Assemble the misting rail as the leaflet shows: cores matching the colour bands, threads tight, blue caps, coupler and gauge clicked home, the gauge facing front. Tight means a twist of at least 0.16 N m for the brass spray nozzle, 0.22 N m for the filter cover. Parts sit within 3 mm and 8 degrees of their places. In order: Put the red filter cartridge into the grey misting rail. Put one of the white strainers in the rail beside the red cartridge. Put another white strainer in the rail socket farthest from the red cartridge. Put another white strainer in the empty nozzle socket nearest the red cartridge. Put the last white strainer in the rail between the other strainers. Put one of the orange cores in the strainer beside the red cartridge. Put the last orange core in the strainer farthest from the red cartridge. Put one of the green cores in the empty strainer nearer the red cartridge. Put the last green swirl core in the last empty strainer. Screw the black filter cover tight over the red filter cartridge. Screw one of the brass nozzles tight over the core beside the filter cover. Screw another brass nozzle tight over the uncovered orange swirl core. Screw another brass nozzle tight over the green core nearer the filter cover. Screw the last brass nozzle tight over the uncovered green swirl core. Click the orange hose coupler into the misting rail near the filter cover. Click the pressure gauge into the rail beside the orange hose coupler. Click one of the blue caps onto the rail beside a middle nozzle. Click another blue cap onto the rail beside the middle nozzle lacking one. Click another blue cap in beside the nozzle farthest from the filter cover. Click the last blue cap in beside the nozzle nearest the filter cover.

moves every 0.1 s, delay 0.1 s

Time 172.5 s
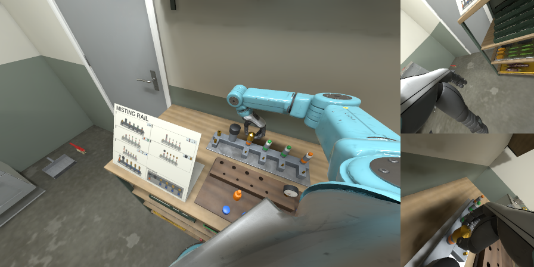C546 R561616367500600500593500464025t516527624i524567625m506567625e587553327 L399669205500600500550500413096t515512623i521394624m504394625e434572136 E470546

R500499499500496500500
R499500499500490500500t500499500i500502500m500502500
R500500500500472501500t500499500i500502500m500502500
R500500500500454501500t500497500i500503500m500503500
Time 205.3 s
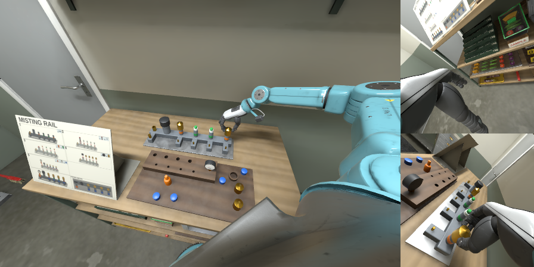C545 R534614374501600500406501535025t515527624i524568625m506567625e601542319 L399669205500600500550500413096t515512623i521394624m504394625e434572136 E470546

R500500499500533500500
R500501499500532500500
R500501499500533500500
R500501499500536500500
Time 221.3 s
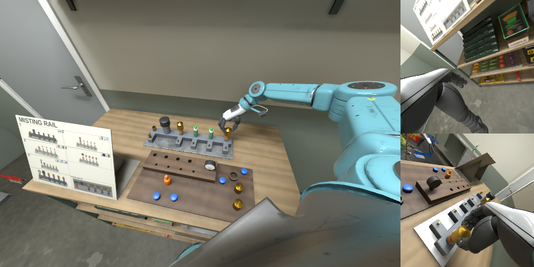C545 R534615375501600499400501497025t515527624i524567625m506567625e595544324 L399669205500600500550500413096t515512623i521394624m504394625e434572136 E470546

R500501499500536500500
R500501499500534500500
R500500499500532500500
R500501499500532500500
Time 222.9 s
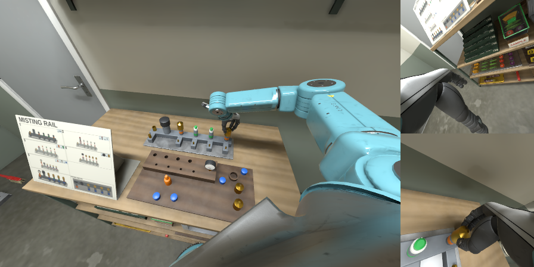C545 R534615374499600500589500546025t515526624i524566625m506566625e578547333 L399669205500600500550500413096t515512623i521394624m504394625e434572136 E470546

R500500500499560499500e462507508
R500501500499558500500e465498507
R500500500500539500500
R500500500500516500500
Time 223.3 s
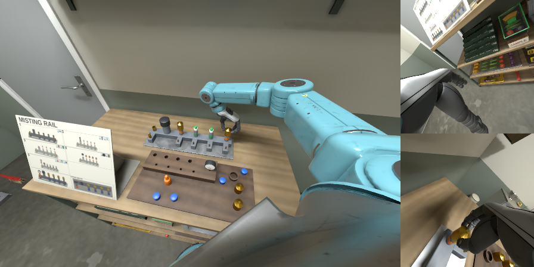C545 R534615375500600500594500466025t514526624i524566625m506566625e562549337 L399669205500600500550500413096t515512623i521394624m504394625e434572136 E470546

hold
hold
R500500500t503513497i499494498m500495498e499495501
Rt500501500i500499500m500499500e499494501
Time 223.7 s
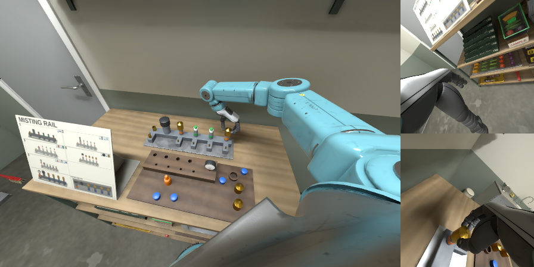C545 R534615375501600501592500460025t514526624i524566625m506566625e560548337 L399669205500600500550500413096t515512623i521394624m504394625e434572136 E470546

R500500500499497501500t500499500i500501500m500501500
R500500500499491501500t500499500i500502500m500501500e503494500
R500500500500473500500t500499500i500502500m500502500
R500500500500455500500t500498500i500503500m500503500
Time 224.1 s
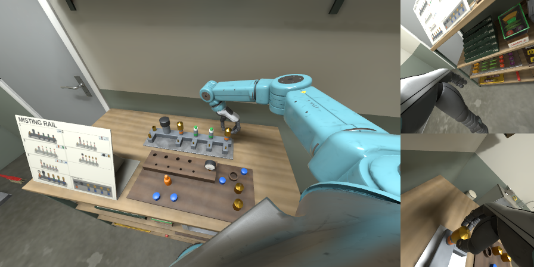C545 R534615375500600500595500470030t514523624i524568625m506568626e560546338 L399669205500600500550500413096t515512623i521394624m504394625e434572136 E470546

R500500499499445500500t500495500i500506500m500506500e530488495
R500500499499444500500t501495500m500505500
R500500499500444500500t501498500
R500500500500444501500
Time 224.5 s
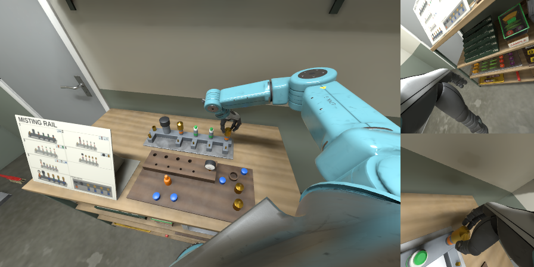C545 R534615374500600500589500546039t514519624i524573625m506574626e571541336 L399669205500600500550500413096t515512623i521394624m504394625e434572136 E470546

R500500499500444500500
R500500499500444500500
R500500500500444501500e544496473
R501501500499445501500
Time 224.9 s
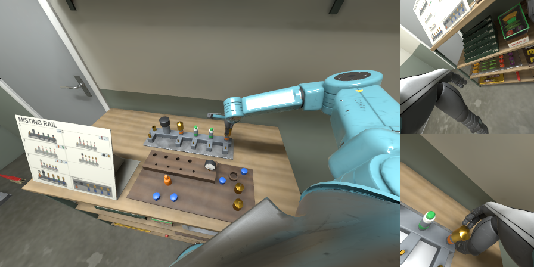C545 R534615374501600500527500596039t515520624i524574625m506574626e589540328 L399669205500600500550500413096t515512623i521394624m504394625e434572136 E470546

R501500500500448501500
R501500501500452501500
R501500501500458501500
R501500502500465501500
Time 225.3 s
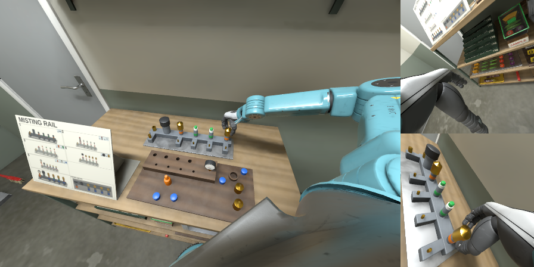C545 R534615374501600500455500589039t515520624i524574625m506574626e602540318 L399669205500600500550500413096t515512623i521394624m504394625e434572136 E470546

R501500502500470500500
R500499502500471500500
R500500501500470500500
R500500501500470500500
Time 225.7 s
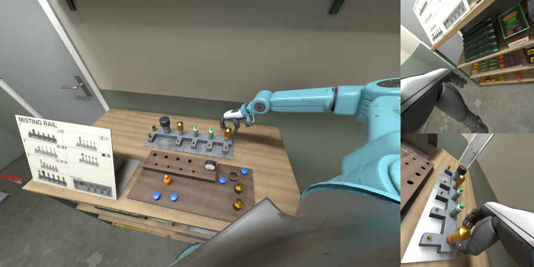C545 R534615374501600500420500561039t515520624i524574625m506574626e604539317 L399669205500600500550500413096t515512623i521394624m504394625e434572136 E470546

R500500500500469500500e491507508
R500500500500467500500
R500500500499459500500e480513516
R499499500500449500500
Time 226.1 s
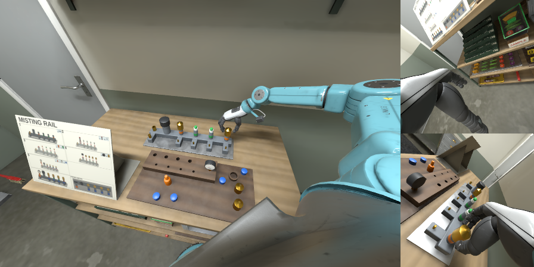C545 R534615374501600500402501518039t515520624i524574625m506574626e600541320 L399669205500600500550500413096t515512623i521394624m504394625e434572136 E470546

R499500500500444501500
R499500500500443500500
R499501500500443499500
R499500500500443499500e438505523
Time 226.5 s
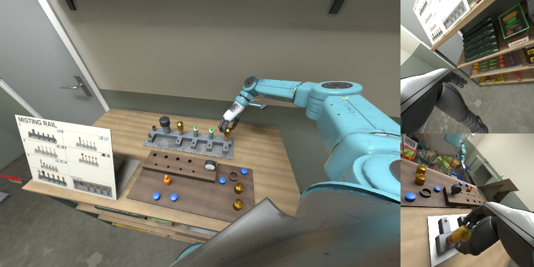C545 R534615374499600501418500442039t515520624i524574625m506574626e585547330 L399669205500600500550500413096t515512623i521394624m504394625e434572136 E470546

R500500500500443499500
R500499500500443498500e442499512
R500500500500443498500
R501499501501447498500
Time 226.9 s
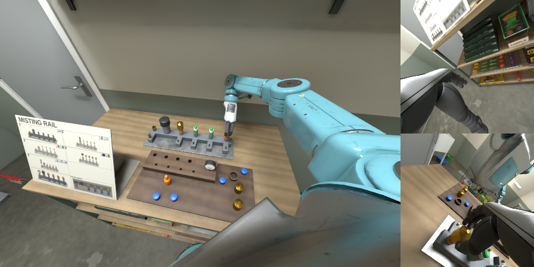C545 R533615374499600499487499401039t515520624i524574625m506574626e560549337 L399669205500600500550500413096t515512623i521394624m504394625e434572136 E470546

R501499501501466498500
R501499501501486498500
hold
R501500501
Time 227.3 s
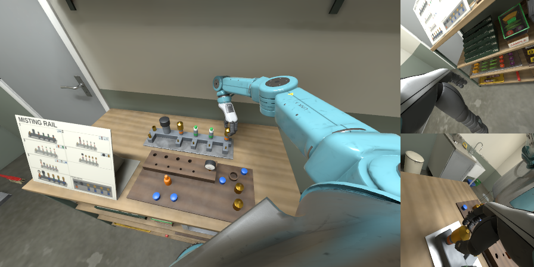C545 R534615374500600500528500404039t515520624i524574625m506574626e553548338 L399669205500600500550500413096t515512623i521394624m504394625e434572136 E470546

hold
Rt500504500i499497500m500497500
Rt500506500i499495500m500495500
R500500500500501500500i500495500m500495500
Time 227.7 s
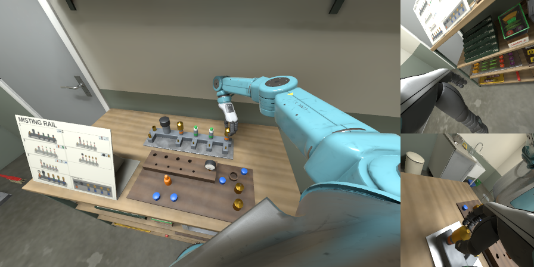C545 R534615374500600500527500404037t515521624i524573625m506573626e553548338 L399669205500600500550500413096t515512623i521394624m504394625e434572136 E470546

Rt500505500i500495500m500494500
Rt500499500i500495500m500494500
R500500500500501500500i500495500m500499500
R500500500500503500500t500506499i500498500m500497499
R500500501500511500500t501517496i499494498m500493497
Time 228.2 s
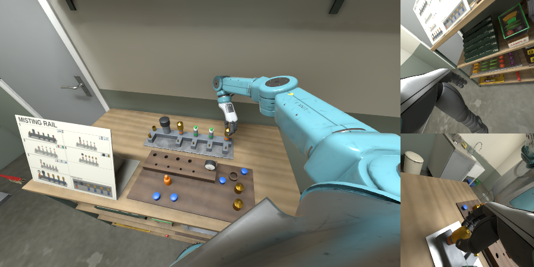C545 R534615374500600500527500404029t515523625i524567626m506568626e553548338 L399669205500600500550500413096t515512623i521394624m504394625e434572136 E470546

R500500501500521500500t502526492i498490496m500488495
R500501500500536500500t503527492i498488496m500487495e516500498
R500500500501548500500i498487496m500486494
R500500500500554500500t504526492
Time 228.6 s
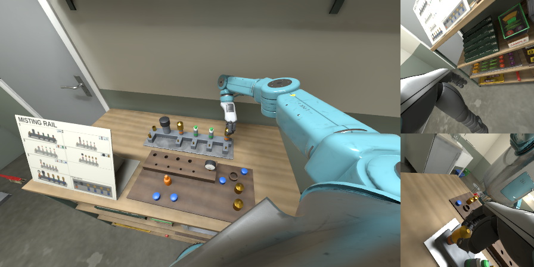C545 R534615374500600500505500400026t514526624i524566625m506567625e556548338 L399669205500600500550500413096t515512623i521394624m504394625e434572136 E470546

R501500500500556501500
R501500500500556501500e561492481
R501500500501556501500
R500500500500556500500
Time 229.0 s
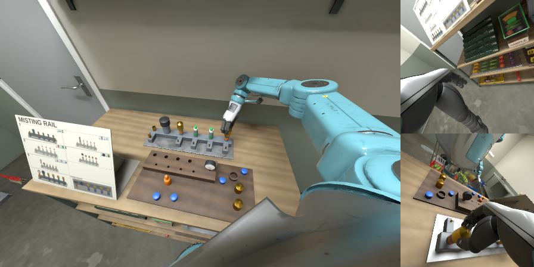C545 R534615374501600500426501433025t514527624i524566625m507567625e577547333 L399669205500600500550500413096t515512623i521394624m504394625e434572136 E470546

R500500500500555501500
R501500500501550501500
R501500500501545500500
R501500500501541500500
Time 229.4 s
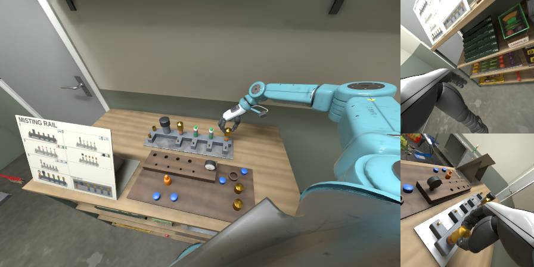C545 R534615375501600500400501505025t515527624i524566625m507567625e597544322 L399669205500600500550500413096t515512623i521394624m504394625e434572136 E470546

R501500500501536501500e514493488
R500500500501532501500
R500500499500531500500
R500500499500531500500
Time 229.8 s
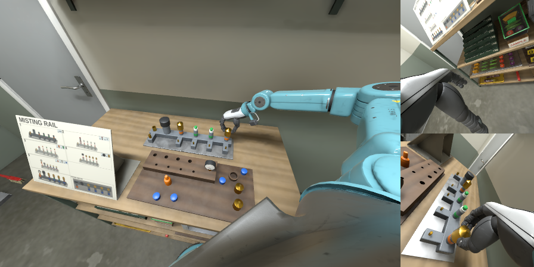C545 R534615375500600500417500556025t515527624i524566625m507567625e603541317 L399669205500600500550500413096t515512623i521394624m504394625e434572136 E470546

R500500500500533500500
R500500500500534500500
R500500500500538500500
R500500500500547500500
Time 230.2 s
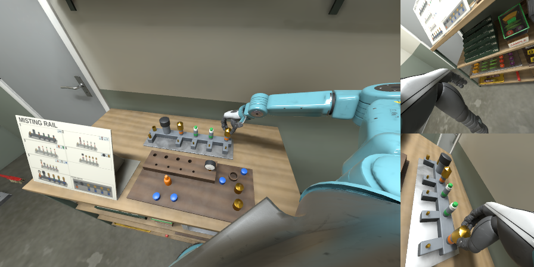C545 R534615374500600499451501587025t515527624i524566625m507567625e604542317 L399669205500600500550500413096t515512623i521394624m504394625e434572136 E470546

R500500500501554500500e473504523
R500500500501556500500
R500500500500556499500
R500500501500556499500t505526491m499487495
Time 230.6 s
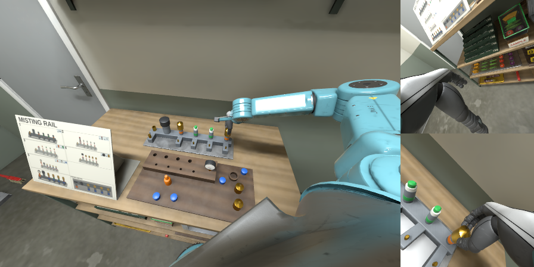C545 R534615374499600500522500598025t515527624i524566625m507567625e594543325 L399669205500600500550500413096t515512623i521394624m504394625e434572136 E470546

R500500501500556500500e455506522
R500500500500556500500
R501500500499552499500
R501500499499542499500
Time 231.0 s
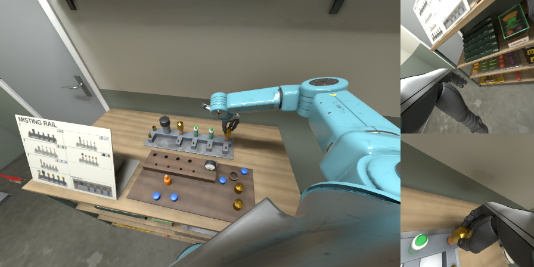C545 R534615375499600501585500552025t512527624i525565625m506567625e576546334 L399669205500600500550500413096t515512623i521394624m504394625e434572136 E470546

R501500499500528500500t511526491
R501500498500513500500
R500499499500504500500t516526491
hold
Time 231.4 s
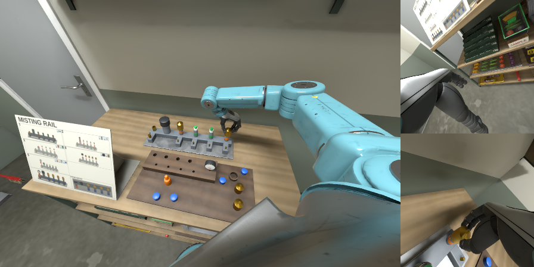C545 R534615374500600500599500512024t509527624i525566625m506566625e568549336 L399669205500600500550500413096t515512623i521394624m504394625e434572136 E470546

hold
Rt509515497i498492498m500494498
Rt501501500i500499500m500499500
Rt500499500i500501500m500501500
R500498502t500499500i500502500m500502500
R499489501t501499500i500502500m500502500
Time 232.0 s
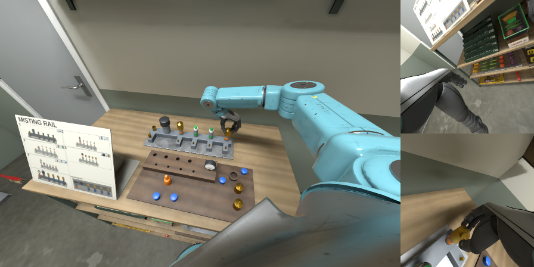C545 R534615374500600500599500511027t508525624i525567625m506567625e568549336 L399669205500600500550500413096t515512623i521394624m504394625e434572136 E470546

R500478500500499500500t501498500i500503500m500503500e503486501
R500470496500490500500t503493500i500507500m500508500e512477499
R501468491500480500500t504493500i499506500m500507500e520476496
R502474482499471500500t504495500e528482492
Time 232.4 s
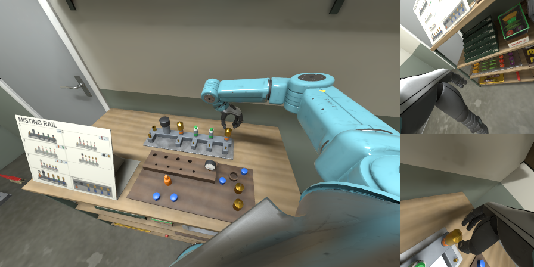C545 R534605373500600501598500521036t510521624i525572625m506573625e570544336 L399669205500600500550500413096t515512623i521394624m504394625e434572136 E470546

R502483475499465500500t503499500m500501500e533488488
R502493472500463500500t502500500e535494485
R502497473500462500500e534496483
R502501474499462500500t501500500
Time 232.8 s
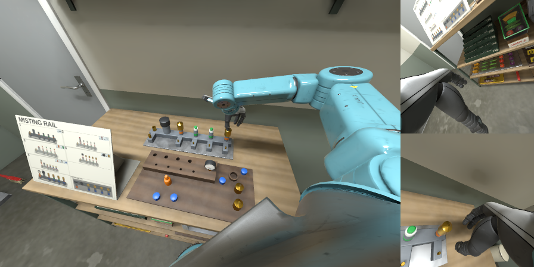C545 R535599363500600501576499566042t514518624i524575625m506575625e583539331 L399669205500600500550500413096t515512623i521394624m504394625e434572136 E470546

R502502475499462500500
R502504476499462500500
R502505477500463500500
R502505478500463501500
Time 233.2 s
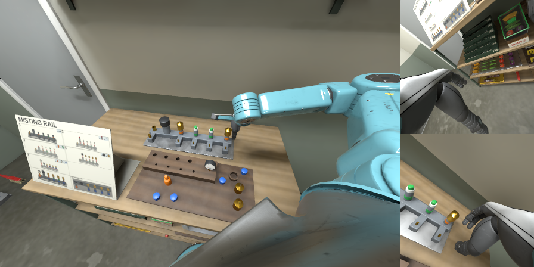C545 R535600353501600500529500596042t515518624i524575625m506575625e598539322 L399669205500600500550500413096t515512623i521394624m504394625e434572136 E470546

R502506479499462501500
R502506479499462500500
R502507480499462500500
R502507480500462500500
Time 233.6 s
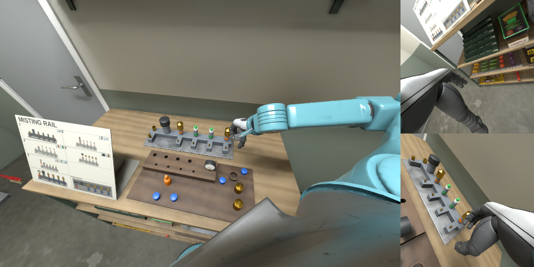C545 R536603344501600500474500597042t515518624i524575625m506575625e612540307 L399669205500600500550500413096t515512623i521394624m504394625e434572136 E470546

R502507480500462501500
R502508479499462501500
R502509480499462500500
R502509481499462500500
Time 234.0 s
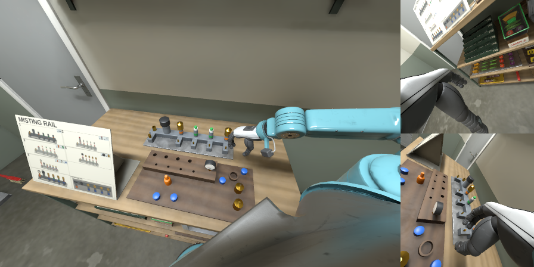C545 R537605336500600500432500573042t515518624i524575625m506575625e620539294 L399669205500600500550500413096t515512623i521394624m504394625e434572136 E470546

R502509481499462501500e502498495
R502510480500462501500
R502510479500462500500
R502512478500462500500
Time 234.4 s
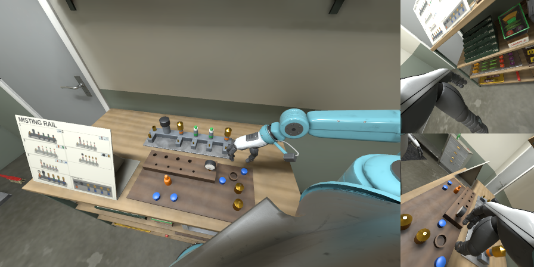C545 R538610326500600500402500520042t515518624i524575625m506575625e621538291 L399669205500600500550500413096t515512623i521394624m504394625e434572136 E470546

R501513477500461500500
R502515475500461500500
R502518474500462500500
R502520477500467500500
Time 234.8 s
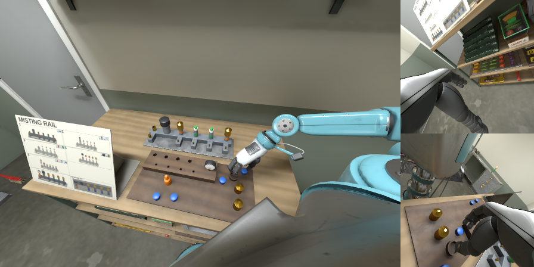C545 R539616316500600500406500465042t515518624i524575625m506575625e618538296 L399669205500600500550500413096t515512623i521394624m504394625e434572136 E470546

R501521482499473500500
R501516490500484500500
R500509496
R500504499
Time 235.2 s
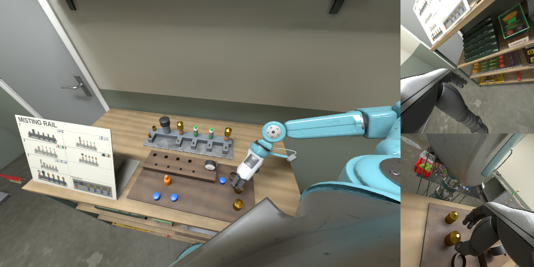C546 R539623310499600500422500438042t515518624i524575625m506575625e614541304 L399669205500600500550500413096t515512623i521394624m504394625e434572136 E470546

hold
hold
hold
R500505501
R499512501
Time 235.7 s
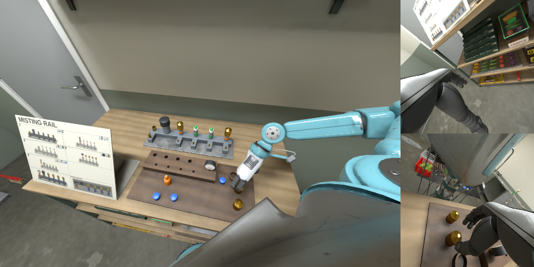C545 R539624310500600500422500437042t515518624i524575625m506575625e614542305 L399669205500600500550500413096t515512623i521394624m504394625e434572136 E470546

R499520500
R500523500
R501517500
R500509500
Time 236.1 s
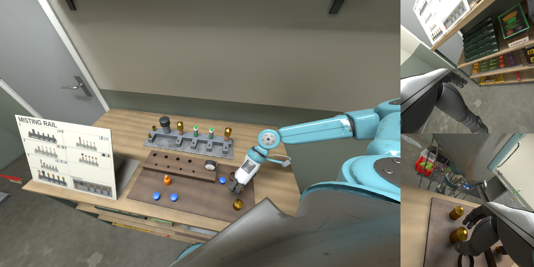C545 R539631310500600500422500437042t515518624i524575625m506575625e611544308 L399669205500600500550500413096t515512623i521394624m504394625e434572136 E470546

hold
R500501500
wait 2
Rt500505500i500495500m500495500
hold
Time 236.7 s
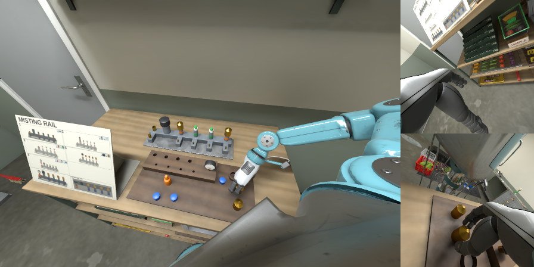C545 R539633310500600500422500437042t515518624i524575625m506575625e611544309 L399669205500600500550500413096t515512623i521394624m504394625e434572136 E470546

R499501500i500495500m500495500
Rt500504500i500494500m500495500
R500500499t500503500i500495500m500495500
Rt500503500i500494500m500495500
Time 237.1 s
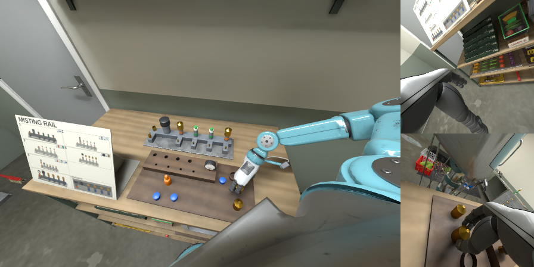C545 R539634310500600500422500437031t515523624i524569626m506570625e610545309 L399669205500600500550500413096t515512623i521394624m504394625e434572136 E470546

Rt500499500i499500500m500495500
R500498501t501504499i499497499m500499499
R500487501500497499500t501510498i499495498m500497498
R500473502500494500500t501516497i499493498m500496498
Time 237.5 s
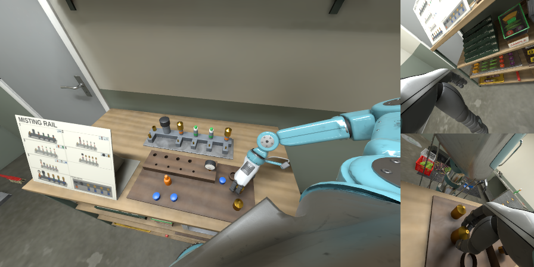C545 R539633310500600500422500437029t515522624i524567626m506566626e611544309 L399669205500600500550500413096t515512623i521394624m504394625e434572136 E470546

R501458506500488500500t501514497m500495498
R503449512500483500500t501514497i499492498m500494498
R505448521499479500500t502515496i499491498m500493497
R507453529499476499500
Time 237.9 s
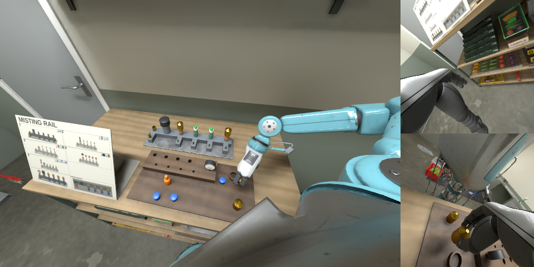C545 R539617312500600501433500426026t515525624i524566625m506566625e612541306 L399669205500600500550500413096t515512623i521394624m504394625e434572136 E470546

R509461539500474499500
R511469546500473500500e478496527
R512479552500473500500e472495530
R513488555500474499500e469495530
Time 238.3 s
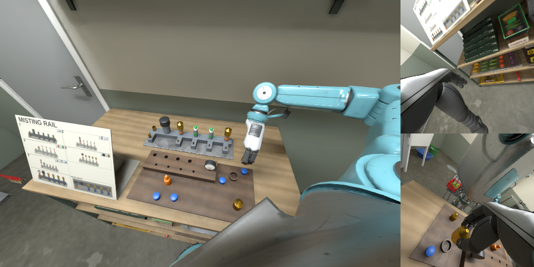C545 R543602325500600500459500409026t515525624i524566626m507566625e606540314 L399669205500600500550500413096t515512623i521394624m504394625e434572136 E470546

R514498556500477499500
R513505555500479499500
R511510545501484499500
R508512532501490499500
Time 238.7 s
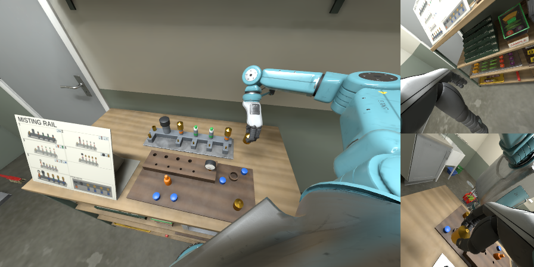C545 R549598350499600499497499400026t515525624i524566626m507566625e593539326 L399669205500600500550500413096t515512623i521394624m504394625e434572136 E470546

R505509517501495499500
hold
R500501501
hold
